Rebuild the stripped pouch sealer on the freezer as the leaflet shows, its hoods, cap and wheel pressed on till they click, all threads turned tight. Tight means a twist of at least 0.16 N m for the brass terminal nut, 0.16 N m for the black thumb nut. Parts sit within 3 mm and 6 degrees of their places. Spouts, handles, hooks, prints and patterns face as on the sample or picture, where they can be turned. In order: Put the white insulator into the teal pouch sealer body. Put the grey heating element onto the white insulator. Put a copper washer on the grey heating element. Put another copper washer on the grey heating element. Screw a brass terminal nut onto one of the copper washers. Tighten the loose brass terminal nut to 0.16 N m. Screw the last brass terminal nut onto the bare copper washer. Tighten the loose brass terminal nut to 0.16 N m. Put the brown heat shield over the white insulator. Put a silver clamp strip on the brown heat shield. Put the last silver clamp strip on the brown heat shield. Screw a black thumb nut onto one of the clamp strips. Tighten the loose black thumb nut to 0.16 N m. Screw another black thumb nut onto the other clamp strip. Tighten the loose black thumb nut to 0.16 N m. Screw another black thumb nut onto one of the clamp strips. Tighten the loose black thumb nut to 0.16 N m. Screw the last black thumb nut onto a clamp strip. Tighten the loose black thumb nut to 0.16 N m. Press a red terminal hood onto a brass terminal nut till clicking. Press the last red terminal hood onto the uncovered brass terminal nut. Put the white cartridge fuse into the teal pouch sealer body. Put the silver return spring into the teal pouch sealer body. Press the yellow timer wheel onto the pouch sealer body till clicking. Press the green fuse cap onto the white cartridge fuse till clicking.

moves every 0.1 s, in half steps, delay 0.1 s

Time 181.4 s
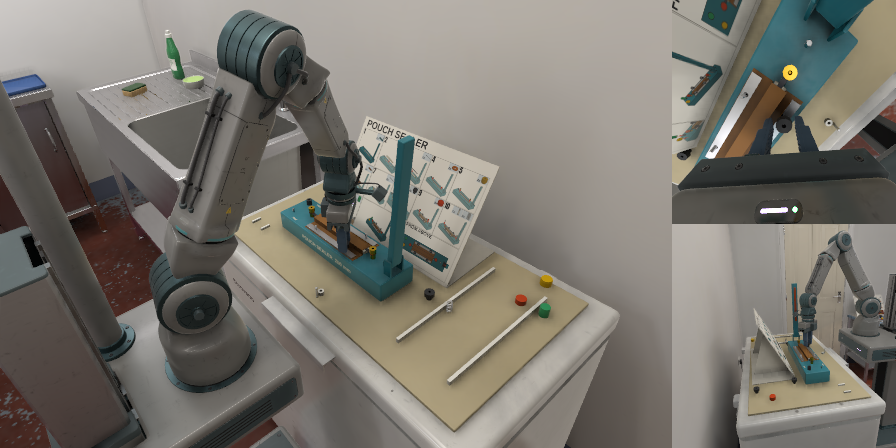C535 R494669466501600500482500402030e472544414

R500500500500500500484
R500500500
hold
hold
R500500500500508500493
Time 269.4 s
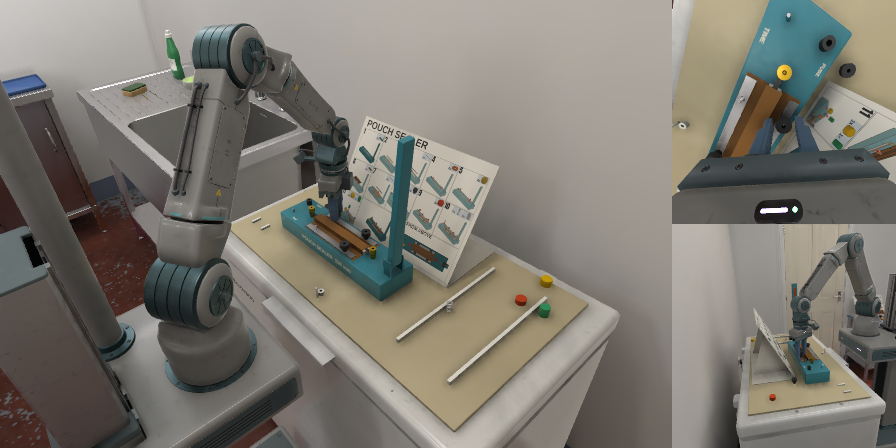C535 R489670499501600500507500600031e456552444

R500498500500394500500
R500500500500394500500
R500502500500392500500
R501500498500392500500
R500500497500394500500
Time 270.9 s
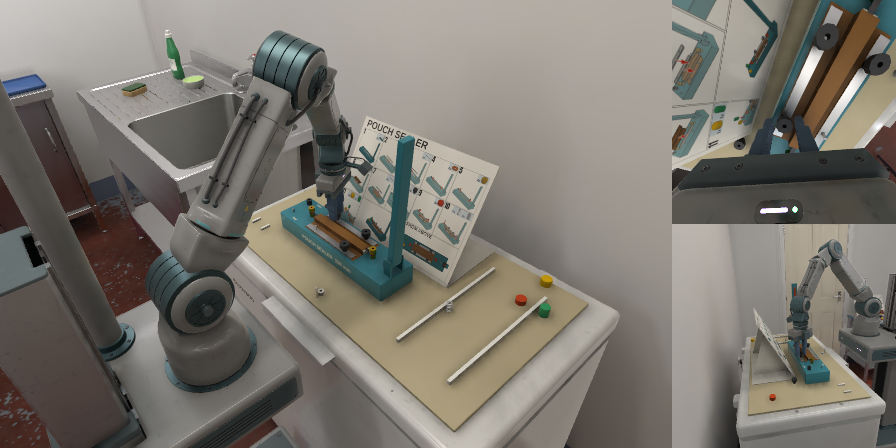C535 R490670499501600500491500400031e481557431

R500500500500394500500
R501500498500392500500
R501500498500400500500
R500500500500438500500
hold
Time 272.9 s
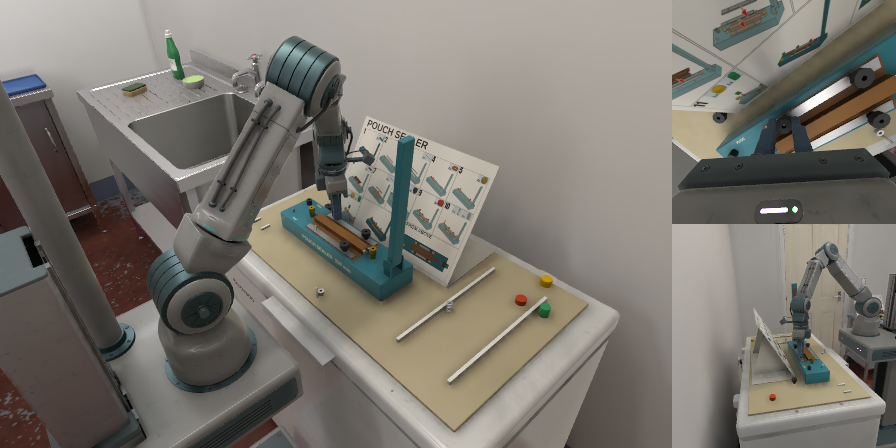C535 R490670499501600500498500400021e480556431

R500500500500606500500
R500500500500606500500
R500498500500604500500
R500498500500604500500
R500498500500606500500
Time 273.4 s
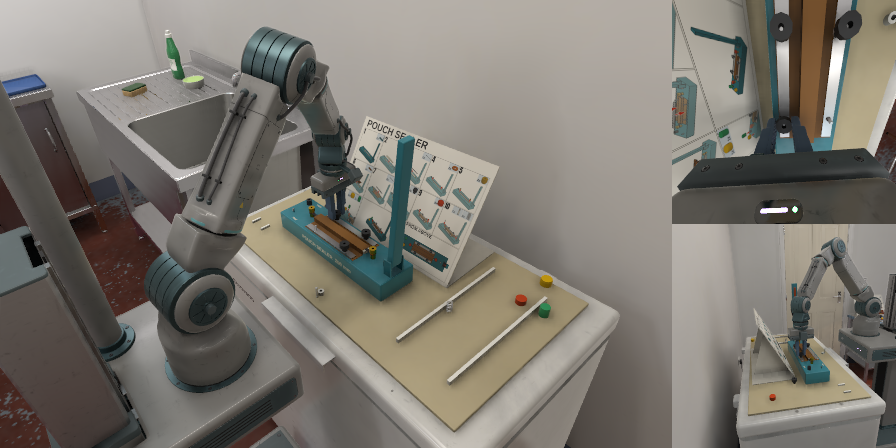C535 R490670499501600500415501447021e471553435

R500498500500606500500
R500498500500604500500
R500498500500604500500
R502498501500606500500
R502498501500606500500
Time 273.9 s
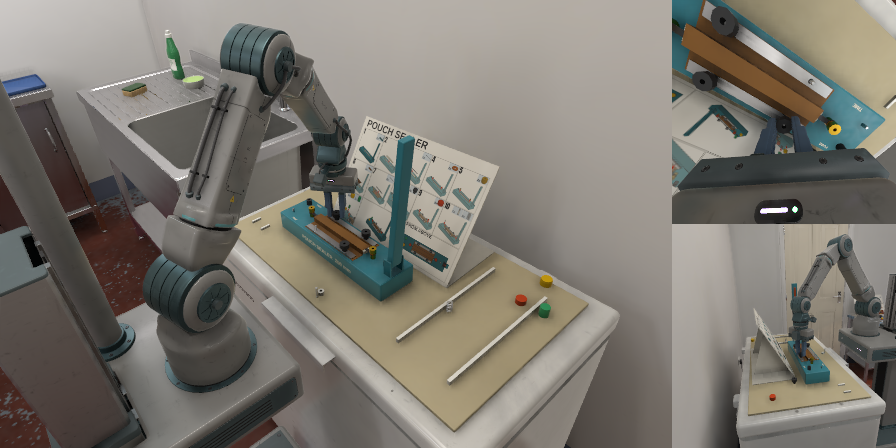C535 R489670499501600500409501542021e463552440

R502498501500604500500
R502498501500604500500
R502498501500606500500
R502498501500606500500
R502498501500606500500
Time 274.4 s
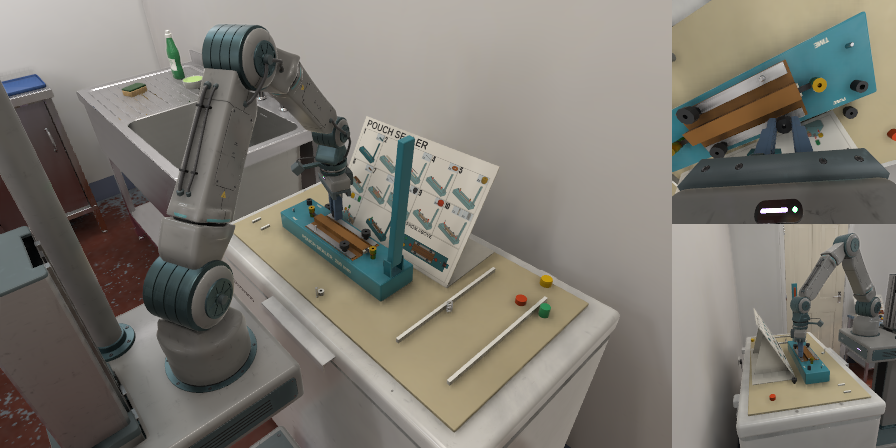C535 R489670499500600500495500600021e455552444

R502498501500606500500e477502510
R502498501500606500500
R500498500500606500500
R500498500500608500500
R500498500500610500500
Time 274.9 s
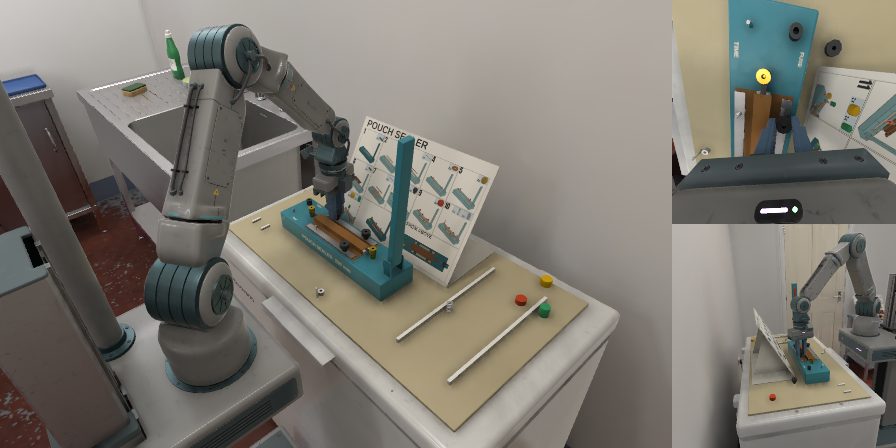C535 R489670499500600500573500569021e448553447

R500498500500612500500
R500498500500604500500
R501498498498568499500
R501498498498530499500
hold
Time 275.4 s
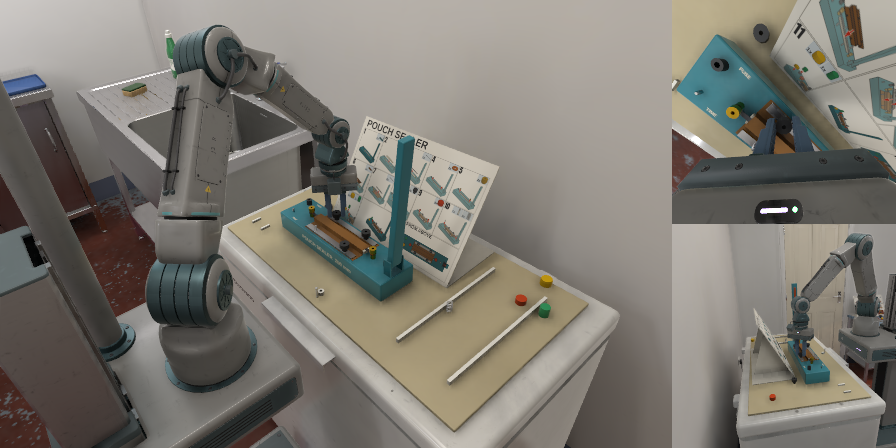C535 R489670499500600500600500500023e443555451

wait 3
R501498498
hold
hold
R500498497500504500510
R500498497500502500508
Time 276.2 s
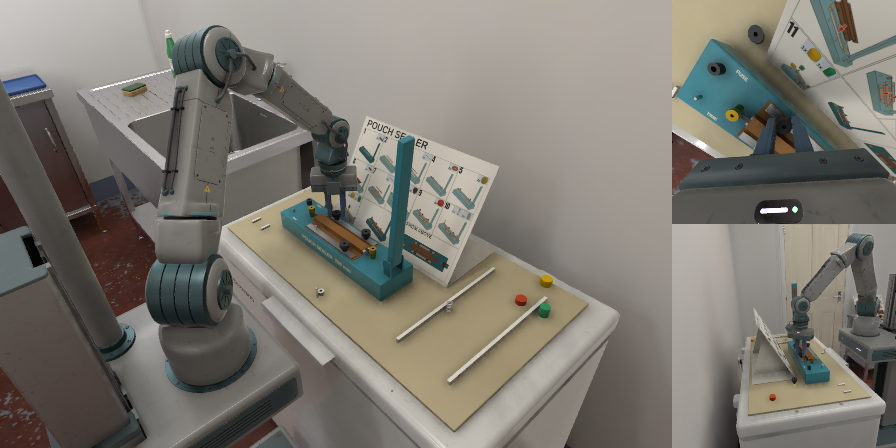C535 R489670499500600500600500497024e443555451

hold
hold
R500500500
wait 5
R500502500
hold
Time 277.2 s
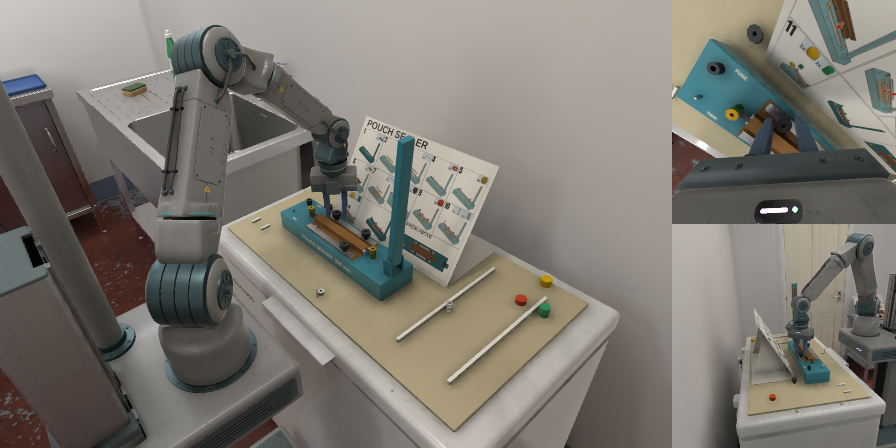C535 R489670499500600500600500497030e442555451

R500500500
hold
R500496500
R499482502
R497470508500496500500
R492478531500480500500
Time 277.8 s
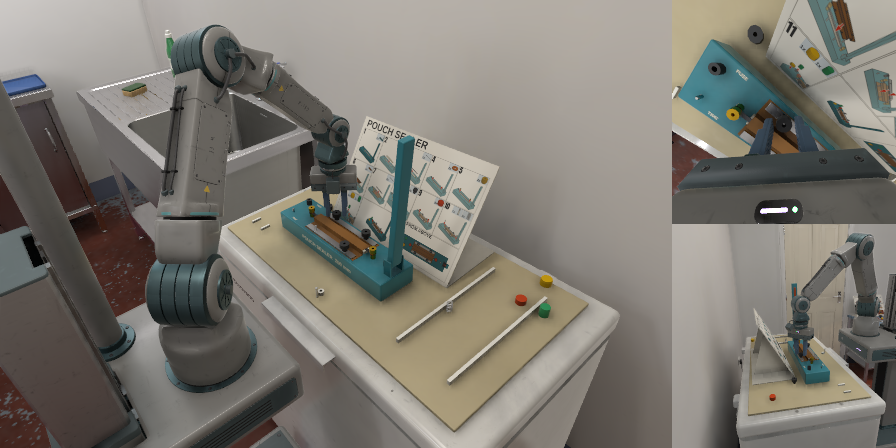C535 R489667500500600500600500497030e442554449

R486496559500460500507
R482506581500448500500
R477506590500442500500
R474510588500442500500
R475520581502444501500
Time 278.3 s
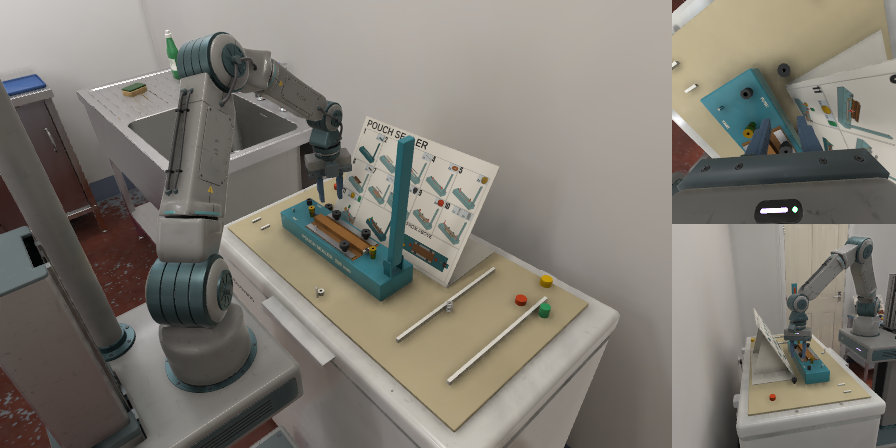C535 R484666518500600500592500538037e443562458

R486534562502448501500
R498544539500458500500
R506544519500472500500
R504536508503486500500
R502520501
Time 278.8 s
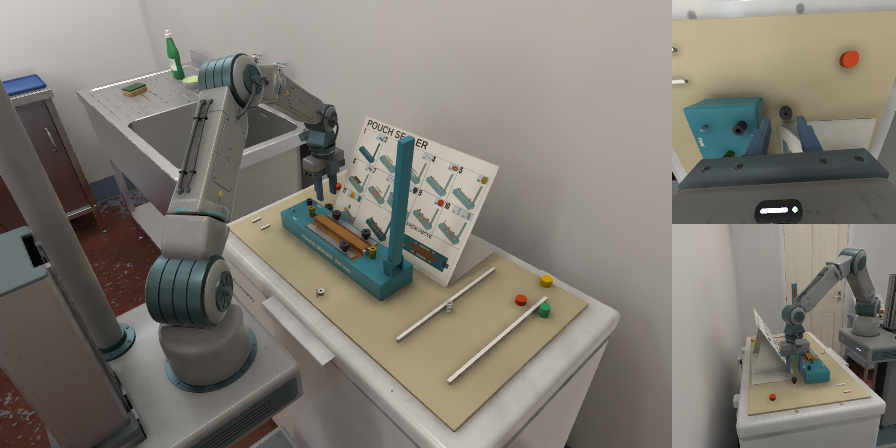C535 R482677531500600500571500570037e447571465

hold
R501500498500500500500
hold
hold
R500498500
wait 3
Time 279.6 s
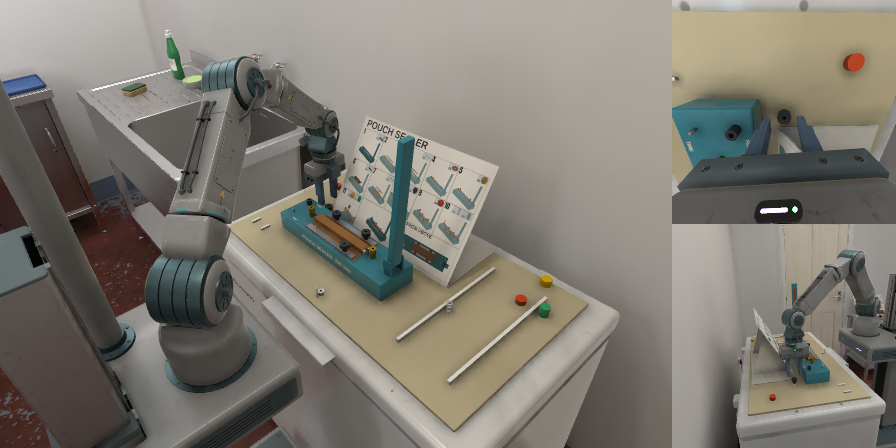C535 R483678530501600500571499571037e447572465

R500512500
R503524500
R503528500
R500524500
R498516499
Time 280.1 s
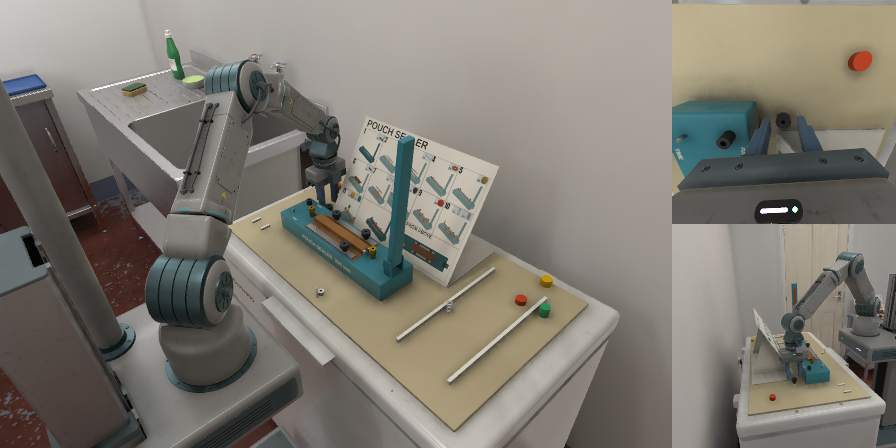C535 R483683531501600500571499571037e448574467

R500510500
hold
hold
R498500499500500500477
hold
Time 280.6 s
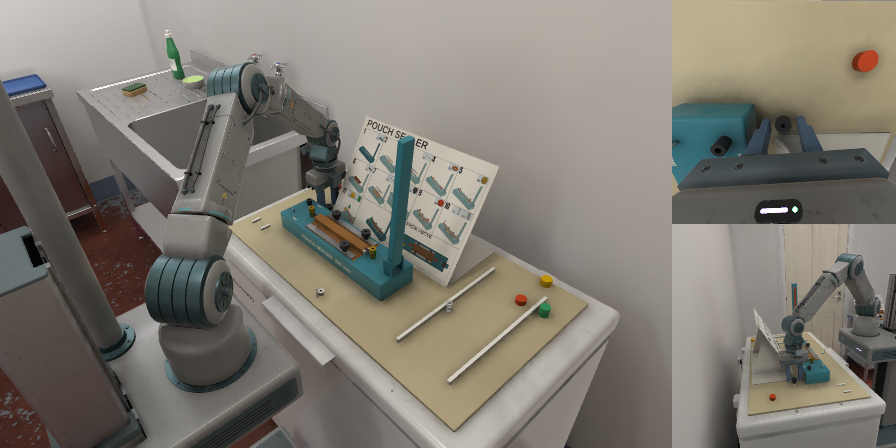C535 R483684531501600500571499571022e448575468

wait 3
R500500500500500500491
hold
hold
R500482500500494500500
R499464502500486500500
R496452499500470500500
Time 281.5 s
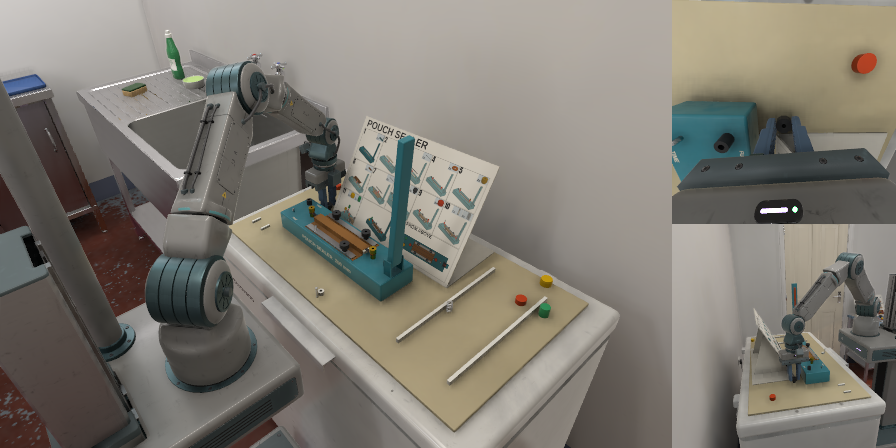C535 R482681531501600500567499574022e448573466

R493452500500452500500
R494454495500438500500
R493456490499430502500
R496458479499428502500
R499462472500426500500
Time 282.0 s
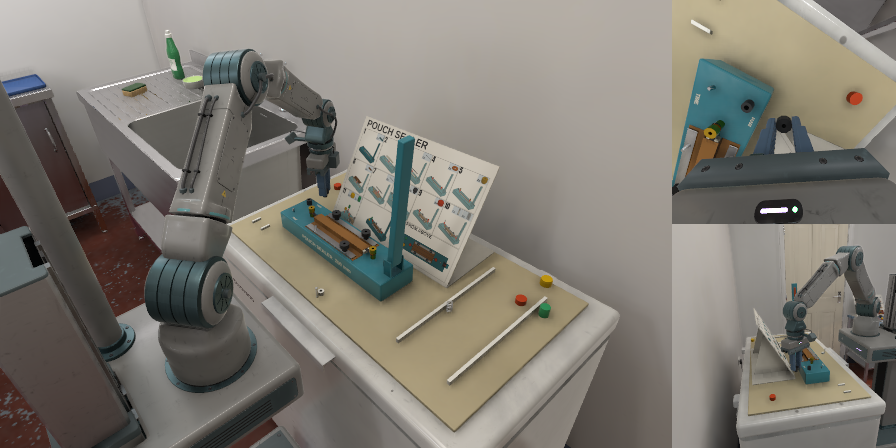C535 R481668528500600500516500599022e451565459

R503466462500426500500
R504472455500428500500
R502478451500428500500
R501482448500426500500
R500486447499426502500
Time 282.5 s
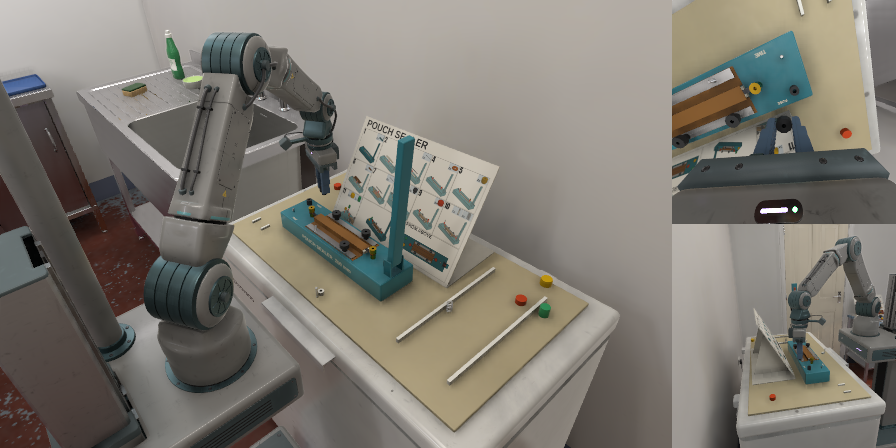C535 R481661515501600501444500583022e455555447

R498492446497426500500
R494496448498426499500
R491498448500426500500
R490500447500426500500
R488502449500428500500
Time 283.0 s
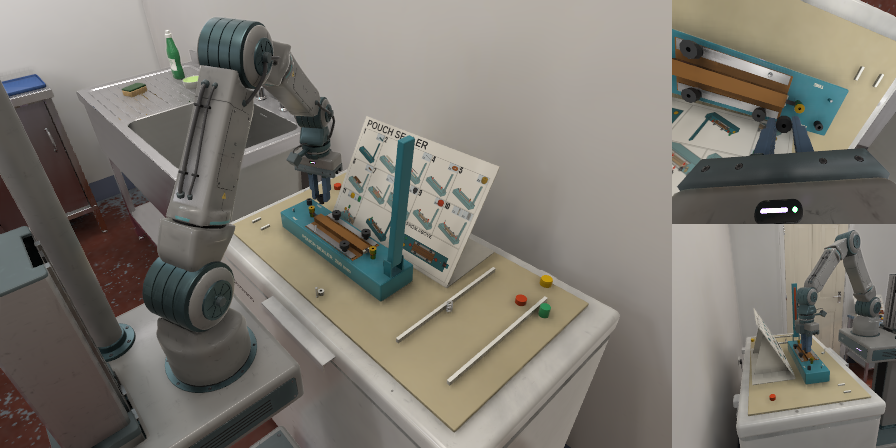C535 R480660502501600500406501534022e458548436

R489502452499428502500
R489502454499430502500
R490506460500438500500
R492510467500450500500
R492520477500464500500
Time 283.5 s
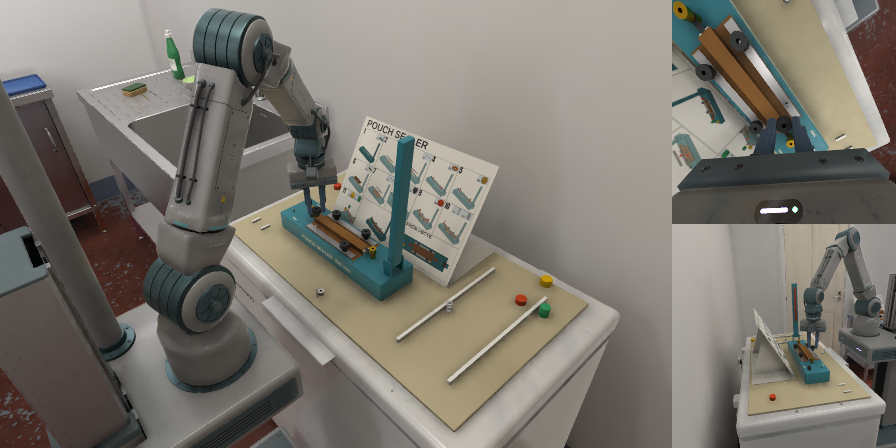C535 R477662490501600500403501475022e459544428

R496526485500476500500
R499518492
hold
R500500500500500500500
hold
hold
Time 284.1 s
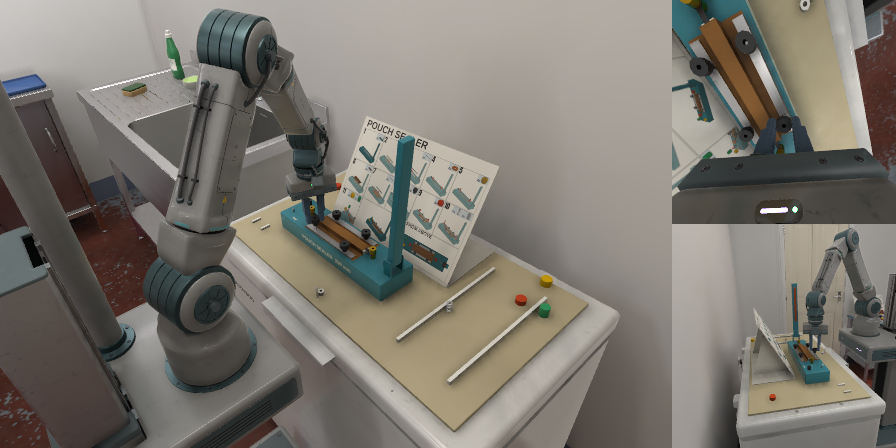C535 R476665488501600500407501464022e461545428

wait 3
R500504500
R500506500
R500508500
R500508500
R500510500
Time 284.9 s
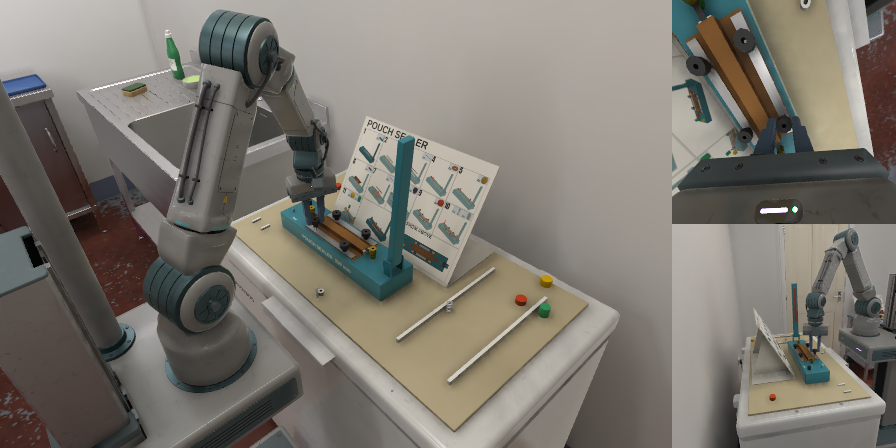C535 R476667489501600500407501464022e461546429

R500510500
R501508498
R501504498
hold
hold
R500502500500544500500
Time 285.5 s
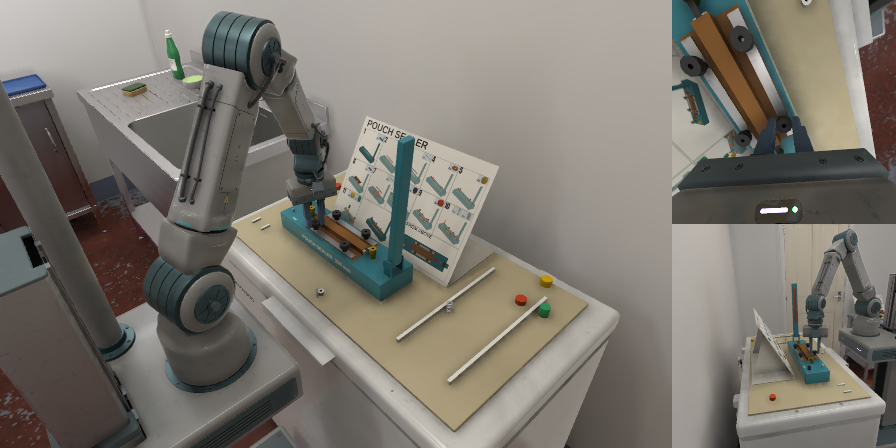C535 R476669489501600500407501464022e462546430

R500502500500590500500
R500502500500606500500
R500500500500608500500
R500500500500608500500
R500500500500608500500
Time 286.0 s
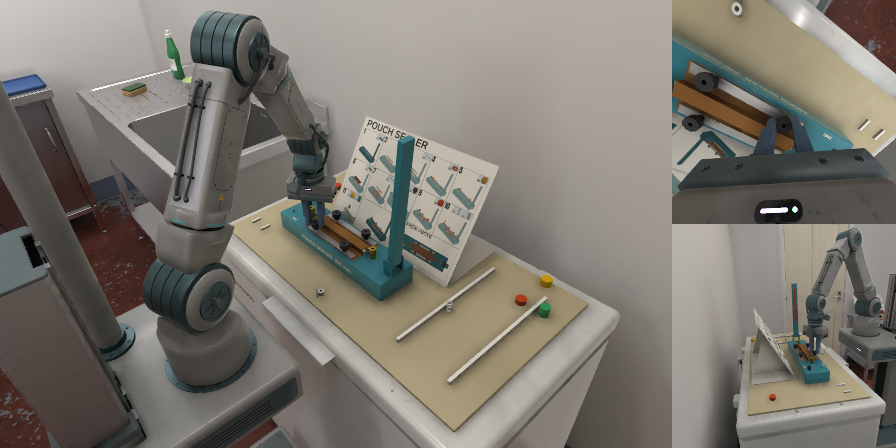C535 R476669489501600500410500544022e455546433

R501500498500608500500
R501500498500608500500
R501500498500606500500
R500500500500606500500
R500500500500608500500
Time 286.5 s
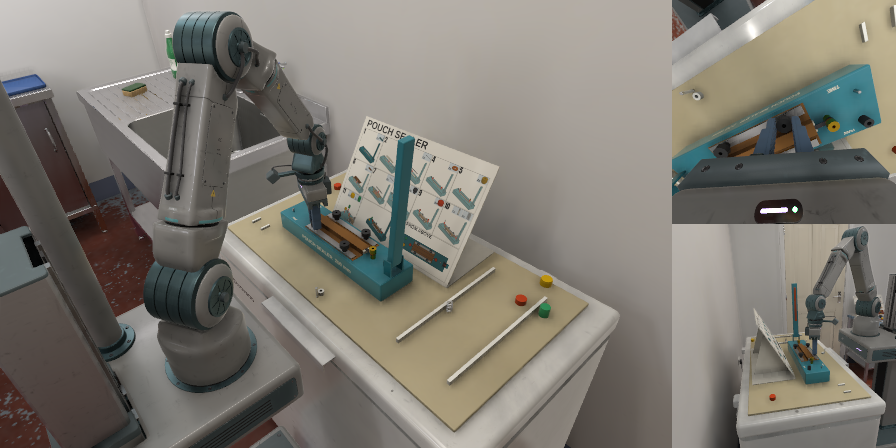C535 R476669489500600500489500599022e448546436

R500500500500608500500
R500500500500606500500
R500500500500606500500
R500500500500606500500
R500500500500606500500
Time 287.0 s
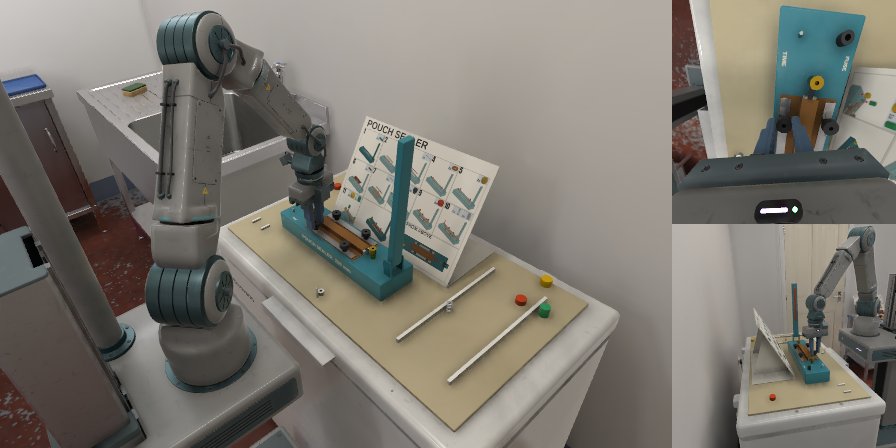C535 R476669488500600500578500562022e440547440

R500500500500606500500
R500500500500608500500
R500500500500608500500
R500500500500600500500
R500500500500562500500
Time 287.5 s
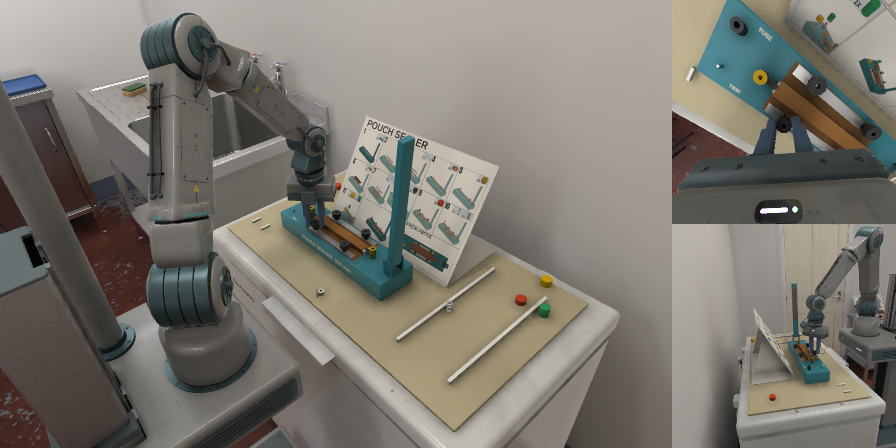C535 R476669488500600500595500468022e432549444

hold
hold
R500500500500500500500
hold
R500500500500500500510
R500500500500500500509
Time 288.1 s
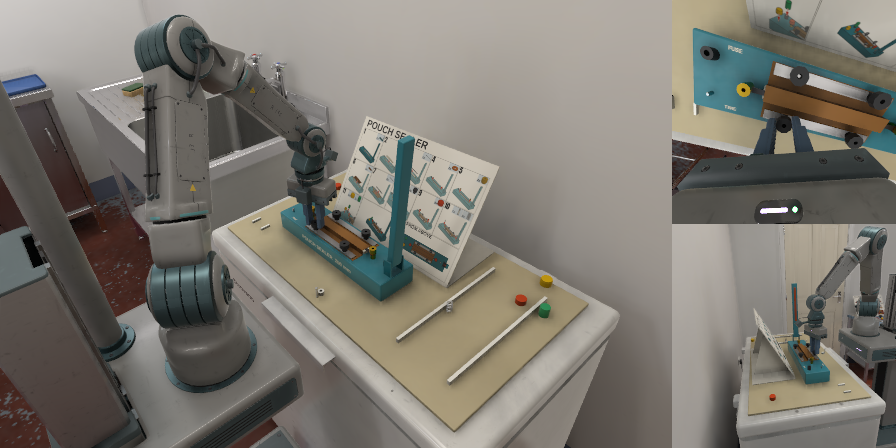C535 R476669488500600500587500451032e431549444

hold
hold
R500500500500492500500
R500500500500456500500
R501500498500418500500
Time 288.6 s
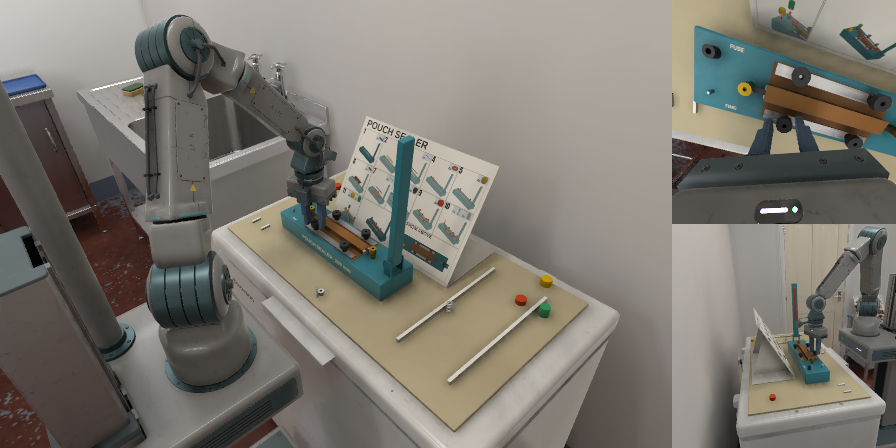C535 R476669489500600500596500472031e432549444

R501500498500400500500
R500500500500396500500
R500500500500394500500
R500500500499394502500
R500500500499394502500
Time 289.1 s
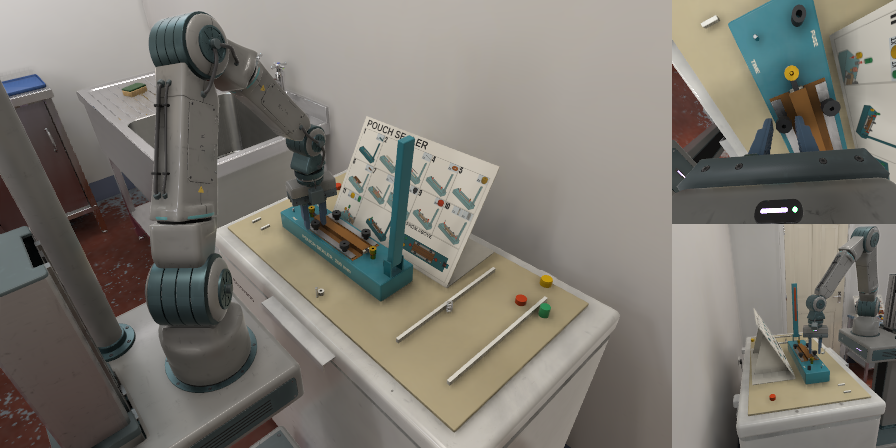C535 R476669489500600500577500564031e441547440

R500500500502396501500
R500498500502396501500
R501498498500396500500
R500500500500394500500
R500500500500394500500
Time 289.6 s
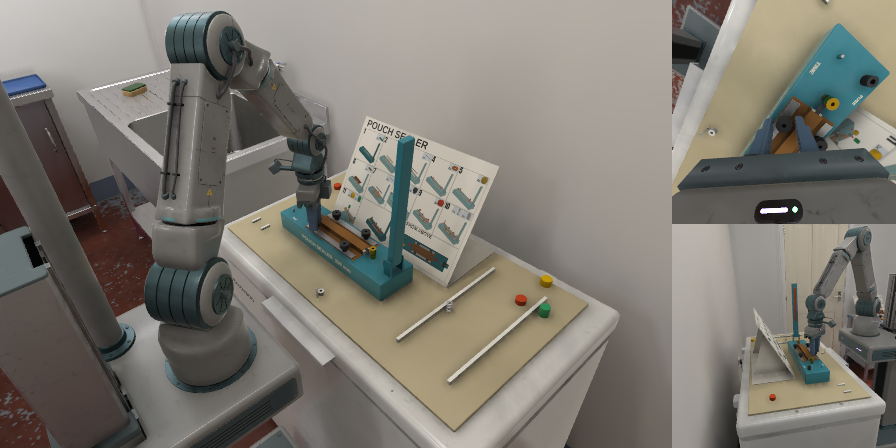C535 R476669489500600500498500600031e448546436

R500500500500396500500
R500500500500396500500
R500500500500396500500
R501500498500394500500
R501500498500394500500
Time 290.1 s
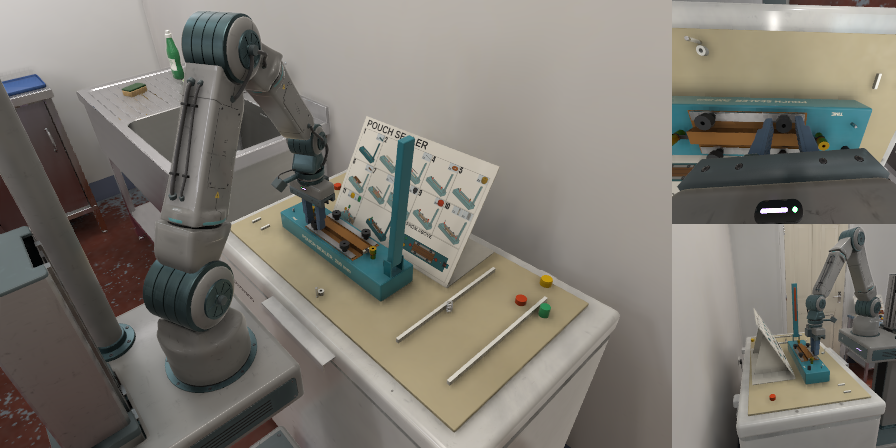C535 R476669489501600500416500554031e455546433

R500500500500396500500
R498500499500396500500
R500500500500396500500
R500500500500394500500
R500500500500394500500
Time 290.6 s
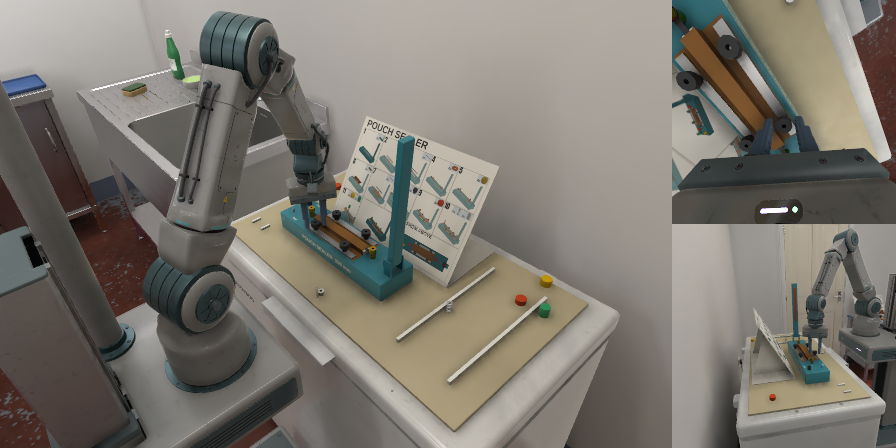C535 R476669489501600501409501459031e462547430

R500500500500396500500
R500500500500396500500
R500500500500396500500
R500500500500394500500
R501500498500394500500
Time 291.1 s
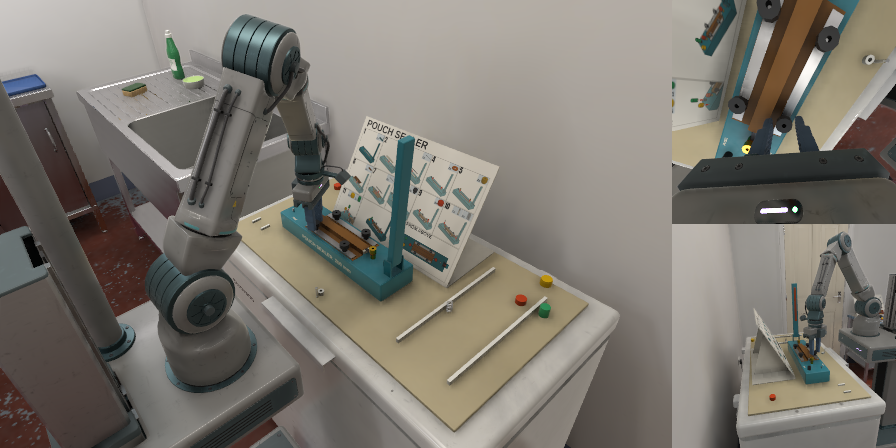C535 R476669489501600500494500400031e471549427

R501500498500396500500
R500500500500396500500
R500500500500396500500
R500500500500396500500
R500500500500394500500
